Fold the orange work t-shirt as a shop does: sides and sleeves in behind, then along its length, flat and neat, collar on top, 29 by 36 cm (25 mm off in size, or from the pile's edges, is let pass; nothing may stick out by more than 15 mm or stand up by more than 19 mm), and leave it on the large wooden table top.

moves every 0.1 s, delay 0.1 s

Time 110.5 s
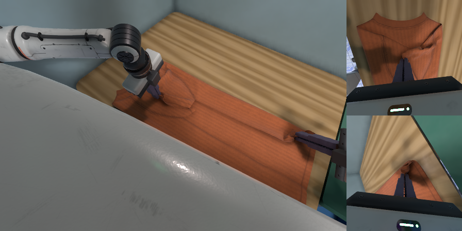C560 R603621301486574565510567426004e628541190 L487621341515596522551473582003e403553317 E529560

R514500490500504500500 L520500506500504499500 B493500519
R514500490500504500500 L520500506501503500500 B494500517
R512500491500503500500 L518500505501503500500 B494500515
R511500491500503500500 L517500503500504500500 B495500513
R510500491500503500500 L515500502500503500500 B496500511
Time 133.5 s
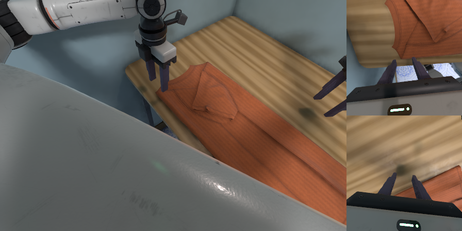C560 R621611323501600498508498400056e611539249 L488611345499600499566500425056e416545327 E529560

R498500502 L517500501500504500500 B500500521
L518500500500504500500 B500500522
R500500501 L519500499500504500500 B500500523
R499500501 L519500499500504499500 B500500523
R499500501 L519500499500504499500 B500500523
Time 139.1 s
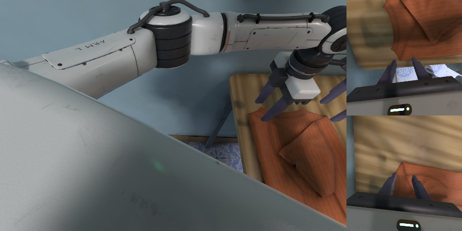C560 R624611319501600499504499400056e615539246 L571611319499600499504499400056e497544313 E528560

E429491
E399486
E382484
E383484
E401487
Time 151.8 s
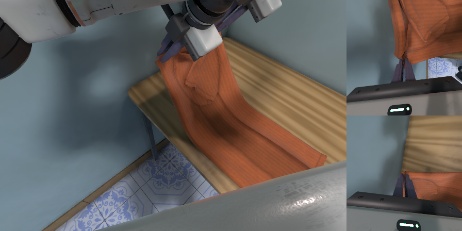C554 R534565385458579544554561442007e610533302 L493565346458579545554562443007e452517286 E486554

R500491500503500503500 L500490500503500503500
R500492501503500502500 L499492500502500502500
R500493501502500502500 L499494500502500502500
R500496500501500501500 L500496500
hold
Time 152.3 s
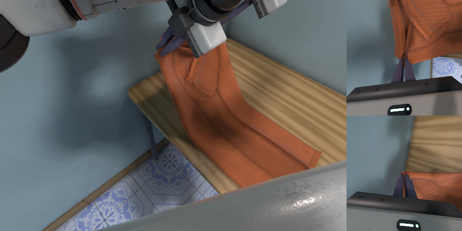C554 R534561385455576547551565444007e612533300 L493561346455575548551566445007e453515286 E486554

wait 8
R499500500 L499500500
R498500501 L498500500500499500500 B500500498
R497500501 L498500500 B500500496
R497500500 L498500500 B500500495
R496500500501499500500 L497500500 B500500494
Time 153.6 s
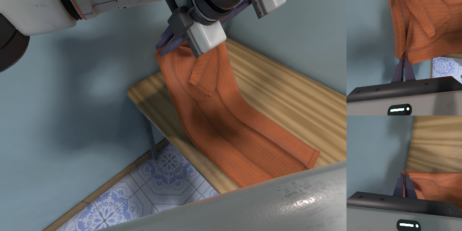C554 R534561386455576547552565444007e612533300 L492561346455575548552566445007e453515286 E486554

R494500501501498500500 L495500500500499500500 B500500492
R492500502 L493500499500498500500 B500500490
R490499502500499500500 L493500499500498500500 B500500488
R489499502500498500500 L492500499500498500500 B500500487
R487500502500497500500 L490499498500498500500 B500500486
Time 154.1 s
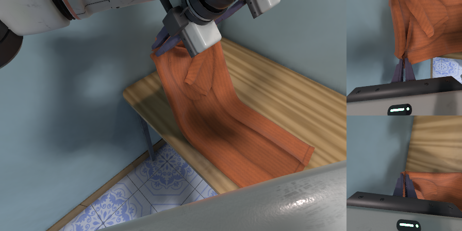C554 R530561386455576547553565446007e610534302 L489561345454575547553566447007e451515286 E486554

R485500502500497500500 L488499498500497500500 B500500485
R482500502500497500500 L487500498500497500500 B500500483
R482500502500497500500 L486500498500497500500 B500500482
R481500502500497500500 L485500498500497501500 B500500481
R479500502500497500500 L484500497500496501500 B500500480
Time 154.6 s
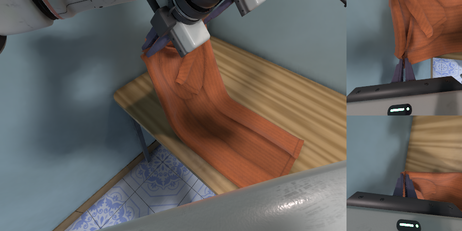C554 R521561387452576544556565449007e604533307 L483561344452575545556566449007e445516286 E486554

R477500502501497500500 L482500496500496500500 B500500479
R476500501501496501500 L482500496500496500500 B500500478
R475500501500496501500 L481500496500496500500 B500500478
R474500500500496500500e482495509 L481500495499495500500e486497498 B500500477
R472499500500496500500 L480500494499495500500e486494497 B500500476
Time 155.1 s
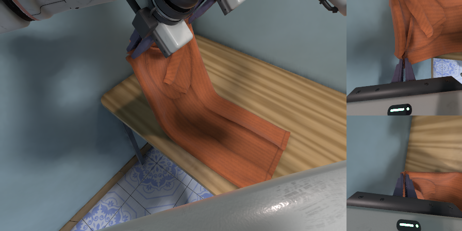C554 R508561388449576541559565453007e595533311 L473561342448575542559566454007e438516286 E486554

R472499500501495500500 L479499494500495500500e485494497 B500500476
R472500499500495500500 L479500494500495501500e484494496 B500500476
R472500499500495500500 L479500494500495501500e485495496 B500500476
R471500498500495500500 L479500493500495500500e484494495 B500500476
R471500498500496500500 L479500492500495500500e484494495 B500500476
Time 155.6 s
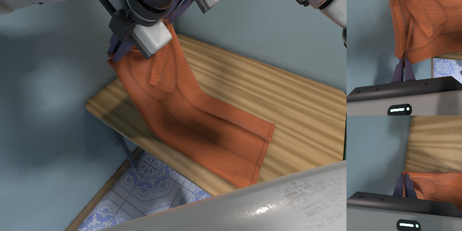C554 R491561387445576535564565459007e582532316 L460561338444575536563566460007e429512284 E486554

R471499497501496500500 L480500491500495500500e485494495 B500500477
R471499497501495501500 L480500491499495500500e485494494 B500500477
R472500496500495501500 L480500491499495500500e485496494 B500500477
R473500496500496500500 L480499492500495500500e486496494 B500500478
R473499495501496500500 L481499491500495500500e487495494 B500500479
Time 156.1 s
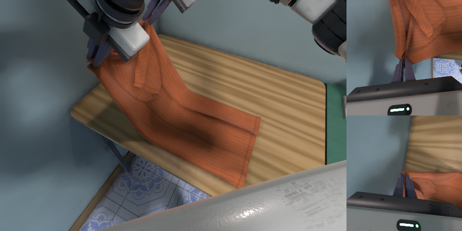C554 R477561385442576530567565464007e572531319 L450561334442575531567566465007e421510281 E486554

R473499495501496500500 L481500491500495500500e487496494 B500500479
R475500495500496500500 L483500491500496501500e488497494 B500500480
R476500495500496500500 L484500491500496501500e489496494 B500500481
R477499494500496501500 L484500491499496500500e488495493 B500500483
R478499494500496501500 L484500491499496500500 B500500484
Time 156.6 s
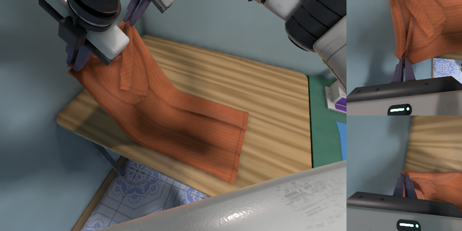C554 R461561382440576525570565471007e558530319 L440561329439575526569566471007e413507277 E486554

R479500494500496500500 L486500491500496500500 B500500485
R481500495501497500500 L487500492500496500500 B500500486
R483500495501498500500 L488500493500497500500e491497494 B500500487
R484500495500497500500 L490500493500497500500e493495494 B500500489
R485500495500497500500 L491499493500497500500 B500500491
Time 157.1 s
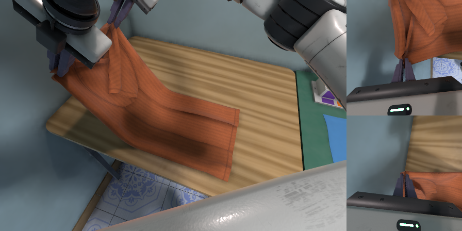C554 R452561379438576522571565475007e550529319 L433561325438575522571566475007e409507274 E486554

R487500496500498500500 L491499494 B500500493
R489500497 L492500495500498501500 B500500494
R491499497500499500500 L494500496 B500500495
R493500498500498500500 L496500497500499500500
R495500498 L496500497500499500500 B500500499
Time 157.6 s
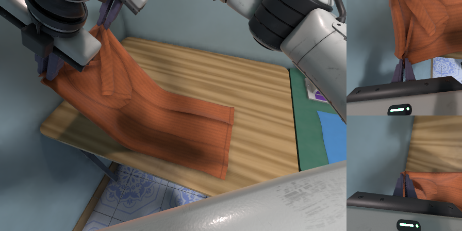C554 R445561377438576519573565478007e542528317 L428561321437575520572566478007e405506272 E486554

R495500498 L497500498
R497499499 L498500499500499500500
R498499499 L498500499
L499500499
hold
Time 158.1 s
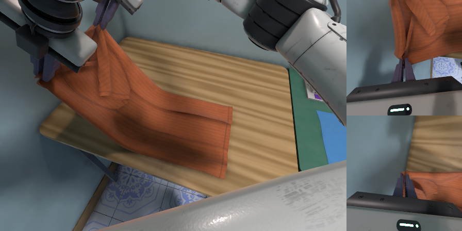C554 R443561376438576518573565478007e541528317 L427561320437575519572566480007e404506271 E486554

hold
L500500500
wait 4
R499499501 L499498500
R498497501501500501500 L498497501500500501500e502492498
R496495501501500502500 L497496502501500502500e504488497
R496495502501500503500 L496494502501500503500e504489497
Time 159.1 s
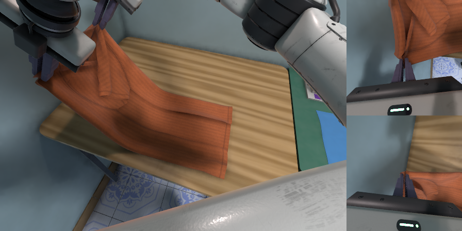C554 R442561376437575519572566479007e541528317 L427561321436575519572566479007e404505271 E486554

R495493503501500504500 L495493502501500503500e504490497
R495492503501500504500 L494493503501500503500e504490497
R494492503501500504500 L494492503501500504500e504490497
R493492503501500504500 L493491503501500504500e505489497
R493491504502500504500 L493491504501500504500e505489496
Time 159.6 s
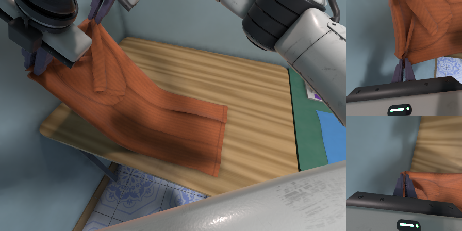C554 R439557377432570520567571480007e540528316 L423557322431570520567572481007e407498269 E486554

R493491504502500504500 L493491504501500504500e505489496
R493491504501500504500 L493491503501500504500e504490496
R494491503501500504500 L493491503501500504500e504490496
R494491503502500504500 L494491503501500504500e505490496
R494492503502500504500 L495492503501500503500e505491496
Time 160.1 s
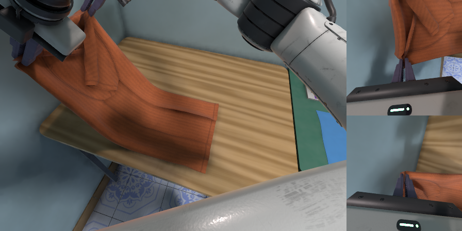C554 R436552379427565521563576481007e539528316 L420552324427565521562576482007e409494267 E486554

R495493503501500503500 L495493503501500503500e505491496
R496494502501500503500 L495494502e505491496
R497495502 L496495501500500502500e505492497
R498497502500500502500 L498496501500500502500e505493498
L499498501e503496499
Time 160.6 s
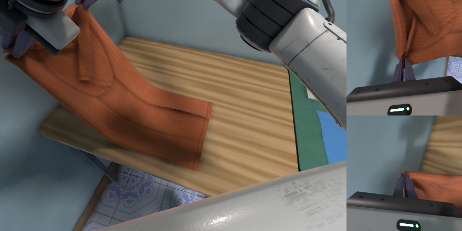C554 R433549380424561522558579483007e538528316 L417549325424561522559579483007e412489265 E486554

Le501499499
hold
hold
hold
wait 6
R502500500 L502500499
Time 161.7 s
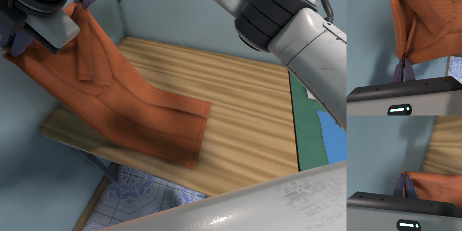C554 R433548381423560522558580483007e537528316 L417548325423560522558580483007e412488265 E486554

R505500499500500499500 L505500499e506494499
R507500499 L507500499500500499500e509491498
R508500499500500499500 L508500499e508493498
R508501498 L508501498500500499500e506496499
R510501498500500499500 L509501498500501499500
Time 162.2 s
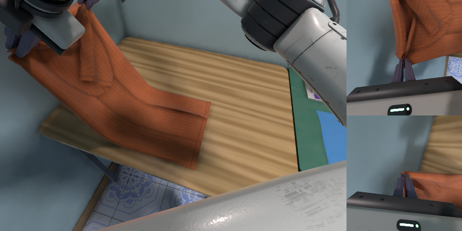C554 R436548380424561522559579483007e541528317 L420549325424561522559579483007e416485264 E486554

R511501498500500498500 L511501497499501499500
R512502498499501498500 L512502497499500499500e510495500
R512502497 L513503497499500498500e512493499
R514502496499500499500 L513502497e511494499
R515502496500500498500 L514502497500500498500e509496501
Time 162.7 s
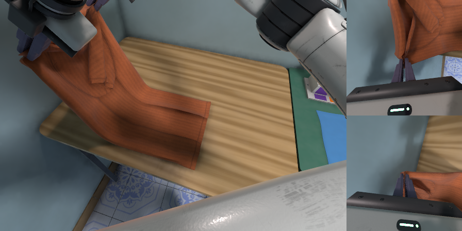C554 R442549379426563522561577482007e547529318 L426550323426563522561577481007e420483264 E486554

R515503496500500498500 L515503496500500498500e507499502
R515504496499500498500 L516504495499501498500e507500503
R516505495499500498500 L516505495499500498500
R517505495499500498500 L517507495
R518507495 L517508495500500499500
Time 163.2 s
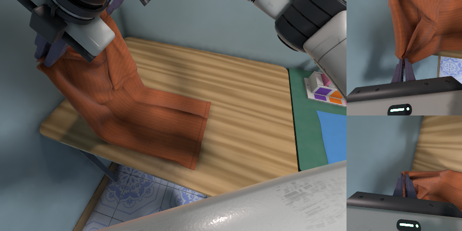C554 R451552376428566522564575481007e556530319 L435552321428566522563575481007e424482266 E486554

R518508494500500499500 L517509495499500498500
R517510494500500498500 L517510494
R516511495 L517511494500500499500
R516512495499499499500 L516512495500500499500
R516514495 L515514496
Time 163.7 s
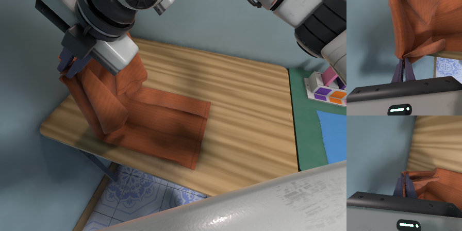C554 R461558373430568522565573481007e568534319 L445558318430568521565573480007e431485270 E486554

R514515495499500499500 L514515496499500499500
R514516496 L513516495
R513517496 L513517496500500499500e511505505
R513517496500500499500 L513517496500500499500
R513516496 L513515496500500499500
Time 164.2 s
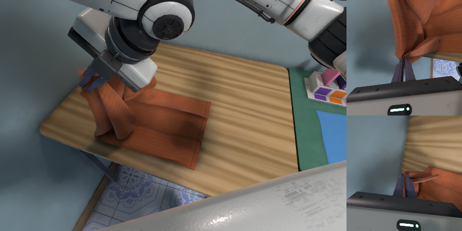C554 R468565371431569521566572480007e575538318 L452566316431569521566572480007e436488273 E486554

R513515496499500499500 L513514496
R513514496 L512514496500500499500
R512513496500499499500 L512514496499500499500
R512513497 L511512496499500499500
R511512496499500499500 L511512496
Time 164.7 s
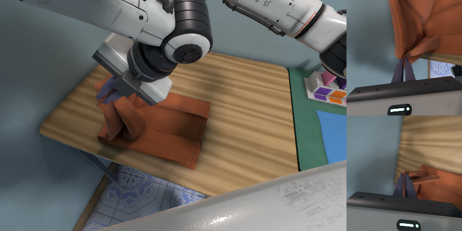C554 R475573369432570521567571480007e583542316 L459574314432570520567571480007e442492276 E486554

R511512497 L510511497500500499500
R509510497500500499500 L509510497
R509510497500500499500 L509510497500500499500
R508509497 L508509497
R508508498 L507508498
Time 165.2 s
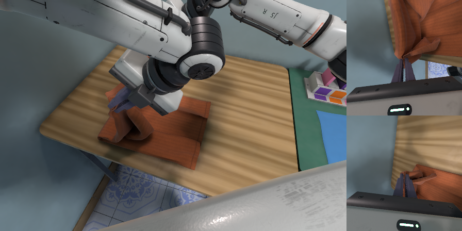C554 R481579368433571521568570480007e588544314 L464580312433571520568570480007e446496278 E486554

R507507498500500499500 L507507498500500499500
R506506498 L506506498
R505505498 L505505498
R504504499 L504504499
R502502500 L502503500
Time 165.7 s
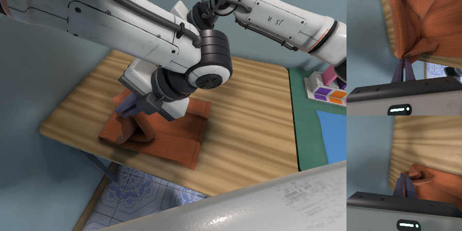C554 R484583367434572521569569480007e591546312 L467583311433572520569570480007e449498280 E486554

L500501500
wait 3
R500500500
hold
hold
R498498500 L498498501e500496498
R496496500 L496495502
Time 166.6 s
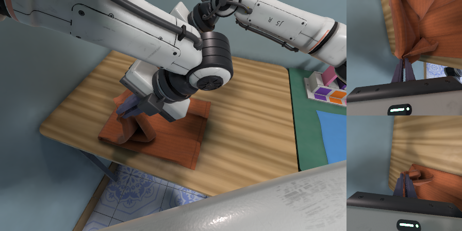C554 R484583367434572521569569480007e592546312 L468584311433572520569570480007e449499280 E486554

R494494501 L495494502
R493493502 L494493503
R492492501500500501500 L492492504500500501500
R490491501 L492491504
R489490501 L491490504
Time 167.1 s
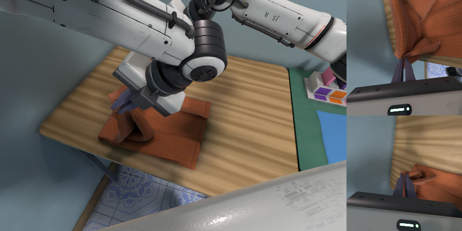C554 R481580367433571521568570479007e588545314 L464580313433571520568570480007e446495278 E486554

R489489502 L490489505500500501500
R488488502500500501500 L489488506
R487488501 L488487506
R486487501500500501500 L488486506500501501500
R485486501501500501500 L487486507
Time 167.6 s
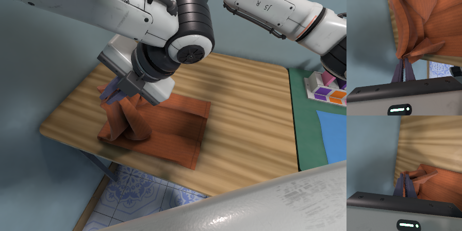C554 R475574368432571520568571479007e583542316 L459574316432571520568571479007e442493277 E486554

R485486502 L487485508500500501500
R485485502500500501500 L486484508
R484483501500500502500 L486484508501500502500
R483483500 L487483509e495491493
R483482501501501502500 L487483509500500502500
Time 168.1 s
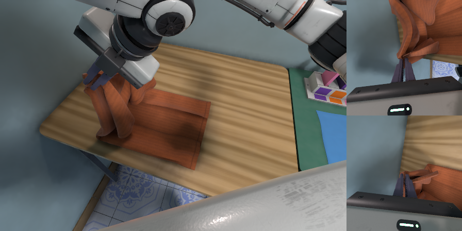C554 R465565368431569521566572480007e574538318 L451565320431569521566572479007e436488273 E486554

R483483501 L486483510
R483484502501500501500 L485485509501500501500
R482486502501500501500 L484486508501500502500
R482488503500500502500 L483488508501500502500
R482490504500500502500 L482490508
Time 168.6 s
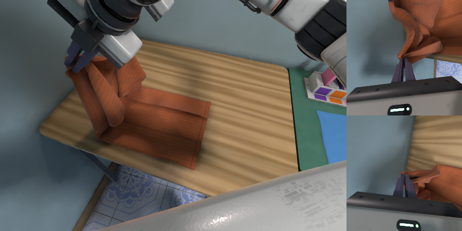C554 R455556369429567522564574480007e565534319 L442556325429567522564574480007e431486270 E486554

R481492505501500502500 L481491507501500502500
R480492505 L481492507
R481494506501500502500 L481494507500500502500
R481496506 L482496507501500502500
R483498505501501502500 L483499506501500502500e494498497
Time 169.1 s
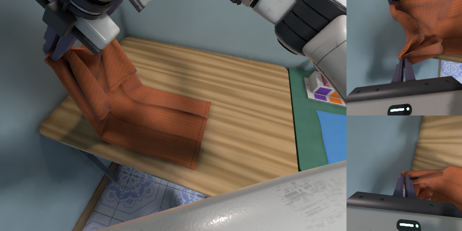C554 R446552371427565522562576481007e556532319 L433552329427565522562576480007e426485269 E486554

R484498505501501503500 L485499505501500502500
R486500505501500503500 L486499504501500503500
R487500504501500502500 L487500504
R488500504501500502500 L488500504501500502500
R489500503501500502500 L489499504501500502500
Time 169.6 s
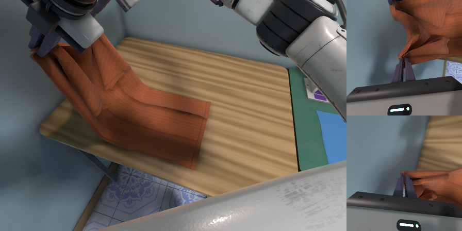C554 R437552374425562523559578482007e548532318 L424552331425562523559578481007e423485268 E486554

R491500503501500502500 L491500503500500502500
R492500503 L492500503
R493500502500500502500 L493500502501500501500
R494499502 L494501501
L497500501500501501500
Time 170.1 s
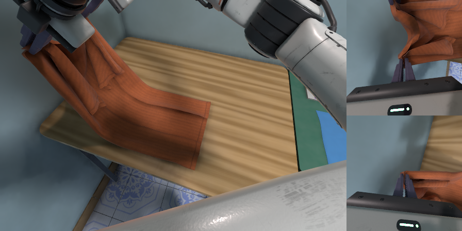C554 R432552376423559523557581483007e542532317 L419552333423560523557580482007e421486267 E486554

hold
hold
L501500500
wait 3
R500500500
hold
hold
L500500499
R503500500 L502500498
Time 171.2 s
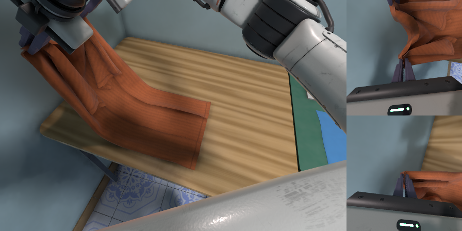C554 R432552376423559523556581483007e542532317 L419552333423559524556581482007e421486267 E486554

R505500500500500499500 L504499497500499499500
R508499500 L507499496
R509498499500500499500 L508499495500500499500
R512500499500500498500 L510499493500500499500
R513500499499500498500 L511499492499500498500
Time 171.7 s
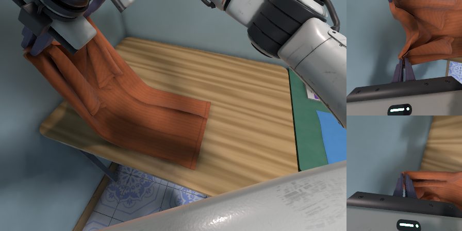C554 R435552376424560523557580483007e545532318 L421552331424560523557580482007e421485267 E486554

R514499499499500498500 L512500492499500498500
R515499499499500498500 L512500492499499498500e506496498
R516500498499500498500 L514500492500499497500
R518501498500500497500 L516500492500500497500
R518501497500500497500 L517501492499500498500
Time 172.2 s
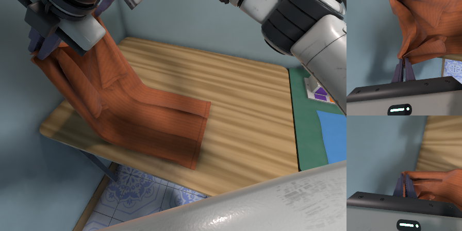C554 R444551375426564523561577481007e553531319 L429552327427564522561577482007e424483266 E486554

R518502497499500498500 L517502492499499498500
R519504497499500498500 L517503492
R519506496 L517506492499500498500
R519508496499500499500 L517508492
R518509496499500499500 L517509493
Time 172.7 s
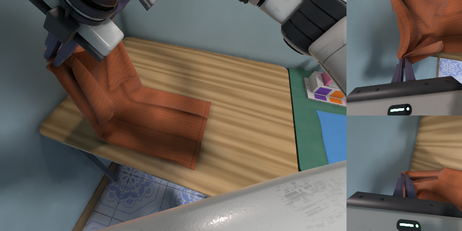C554 R453553374429566523564575481007e561532320 L438553323429567521564575481007e427484268 E486554

R516509496 L516510494499500499500
R514510496500500498500 L514510495
R512510497 L512510495500500499500
R510509497 L510510496500500499500
R509509498 L509509497e507501502
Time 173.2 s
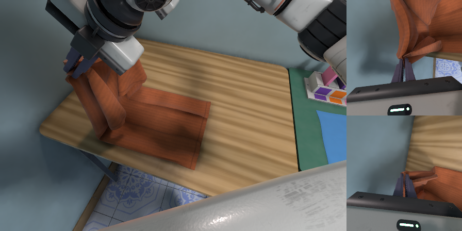C554 R462559372431568523565573480007e571536319 L446559319430568521565573481007e433486271 E486554

R508509498499499500500 L508508497500500499500
R506508498 L505507498
R504505498500500499500 L504506499
R503503499 L502503499
hold
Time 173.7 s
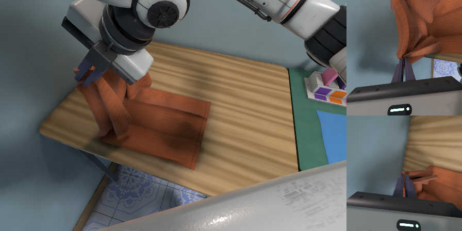C554 R465563371431569522566573480007e574538318 L450563318430569521566573481007e435487272 E486554

R500500500
hold
hold
hold
hold
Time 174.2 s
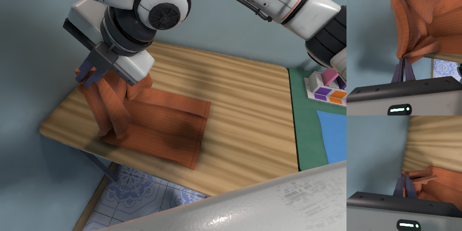C554 R466563371431569522566572480007e574538318 L450563318431569521566573481007e435487272 E486554

hold
hold
hold
hold
hold
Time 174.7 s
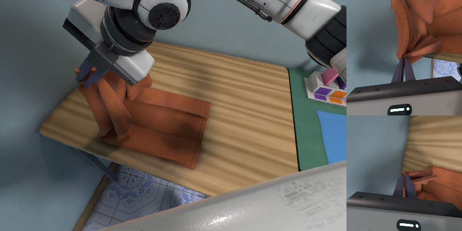C554 R466563371431569522566572480007e574538318 L450563318431569521566573481007e435487272 E486554

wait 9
R499501501 L499501502
R497502502 L498502503
R495503502 L497503504
R495503503 L496503505
R495504503499500500500 L496504506
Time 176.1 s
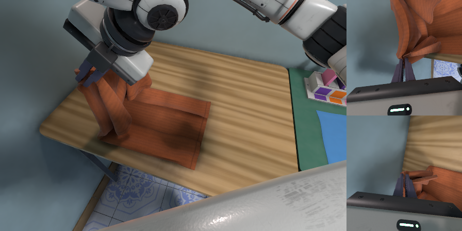C554 R465564371431569522566572480007e573538318 L449564319430569521566573481007e435488273 E486554

R494506503 L496505506
R494507503 L495506506
R495507503 L495506506500501499500
R496508502 L496508505
R497509501 L497510504
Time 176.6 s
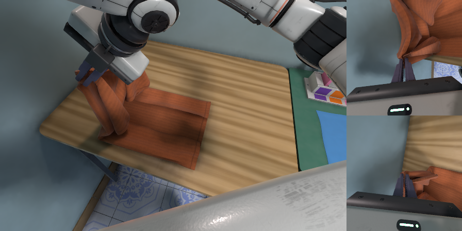C554 R462567373431569521566572479007e569539319 L446567323431569521566572480007e433490274 E486554

R497512501 L498512503
R498514501 L499513502
R499513501 L499513501
R500510500 L500511500
R504507498 L504508497e505501502
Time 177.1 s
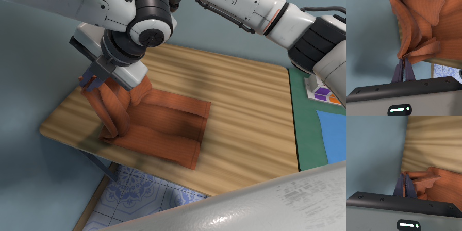C554 R460574373431569521566572480007e568542319 L445574324431569521566572480007e433494276 E486554

R509505497499500499500 L508505493499500499500e506499500
R513503496 L510503491
R513503496 L511503490
R512503496 L511502491
R511502496 L510502492
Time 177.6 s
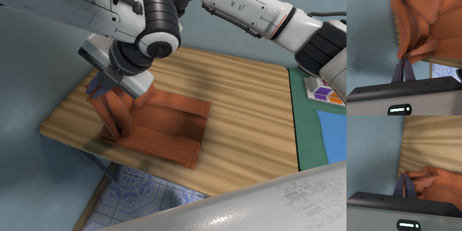C554 R465576372432570521567571479007e573543318 L449576321432570521567571479007e436494277 E486554

R511501497 L509502493
R509502497 L508502494
R509502497500500499500 L508502495
R508502497 L508501495500500499500
R507501498 L507501496
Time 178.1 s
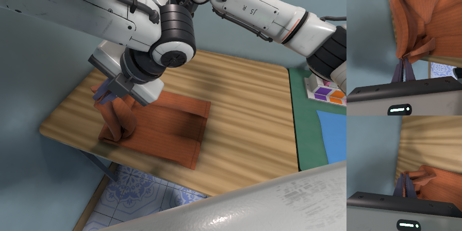C554 R470577370432570521567571479007e579544317 L454577317432570521567571479007e439494277 E486554

R506501498 L506501497
R505501498 L505501498
R504500499 L504500498
hold
hold
